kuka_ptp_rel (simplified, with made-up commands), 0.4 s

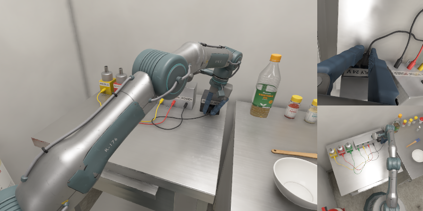R joints 42 55 47 11 82 -25, 595 -447 31, 7 19 -98, 32 93 20, 17. Torso joints 95. Base. Camera -136 -248 481, 86 2 -50, 2 -100 0

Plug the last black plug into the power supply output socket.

PTP_REL {A1 0.14, A2 0.37, A3 -0.73, A4 -0.02, A5 0.44, A6 -0.05}
